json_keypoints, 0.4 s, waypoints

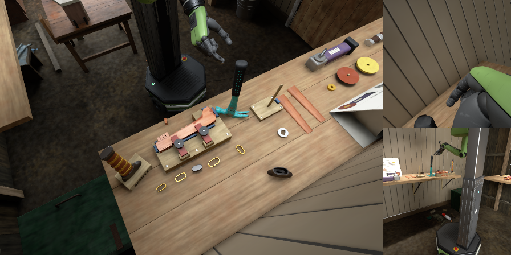R 622 -322 1163, 74 33 -58, 36 -93 -7, 36, tips 15 12 124, 15 83 126, 6 44 74, -10 41 66. Base. Camera 876 -736 1623, -30 31 -90, 73 68 -1
{"arm": {"points": [532.7, -361.1, 1233.1, 611.8, -295.6, 1164.9, 632.0, -348.1, 1161.1], "thumb": [15.1, 12.2, 124.2], "index": [15.1, 83.0, 125.5], "middle": [6.0, 44.0, 74.3], "ring": [-10.2, 40.8, 66.1]}, "base": [0.0, 0.0, 0.000]}

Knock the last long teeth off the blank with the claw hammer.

{"arm": {"points": [629.5, -352.1, 1289.8, 688.6, -296.2, 1197.2, 718.3, -343.9, 1204.7], "thumb": [15.2, 11.5, 124.2], "index": [15.2, 82.1, 124.7], "middle": [6.0, 44.3, 74.5]}, "base": [0.3, 0.0, 0.000]}
